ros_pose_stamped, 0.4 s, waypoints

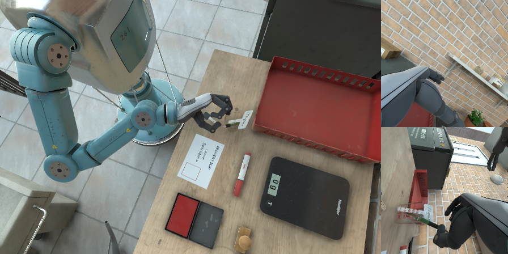R 530 -201 112, 88 -11 -47, 37 78 50, 15, tips 17 26 106, 17 68 107, 6 44 74. L 474 14 412, 35 -93 -15, -94 -34 -5, 96, tips 15 12 123, 21 -106 124, 4 -106 125. Camera 557 -419 679, -19 28 -94, 93 35 -9
right_pose: {position: {x: 0.5305, y: -0.2013, z: 0.1120}, orientation: {x: 0.308, y: 0.800, z: 0.123, w: 0.501}}
right_gripper: {position: 0.0151}
right_thumb: {thumb_x: 0.0170, thumb_y: 0.0257, thumb_z: 0.1061}
right_index: {index_x: 0.0173, index_y: 0.0680, index_z: 0.1074}
right_middle: {middle_x: 0.0060, middle_y: 0.0437, middle_z: 0.0741}
left_pose: {position: {x: 0.4736, y: 0.0143, z: 0.4123}, orientation: {x: 0.612, y: -0.447, z: 0.546, w: 0.358}}
left_gripper: {position: 0.0960}
left_thumb: {thumb_x: 0.0151, thumb_y: 0.0119, thumb_z: 0.1231}
left_index: {index_x: 0.0212, index_y: -0.1056, index_z: 0.1243}
left_middle: {middle_x: 0.0041, middle_y: -0.1061, middle_z: 0.1253}

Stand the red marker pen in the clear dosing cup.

right_pose: {position: {x: 0.5289, y: -0.2013, z: 0.1130}, orientation: {x: 0.308, y: 0.799, z: 0.123, w: 0.501}}
right_gripper: {position: 0.0223}
right_thumb: {thumb_x: 0.0180, thumb_y: 0.0187, thumb_z: 0.1151}
right_index: {index_x: 0.0159, index_y: 0.0777, index_z: 0.1179}
right_middle: {middle_x: 0.0057, middle_y: 0.0438, middle_z: 0.0740}
left_pose: {position: {x: 0.4737, y: 0.0144, z: 0.4121}, orientation: {x: 0.612, y: -0.446, z: 0.546, w: 0.358}}
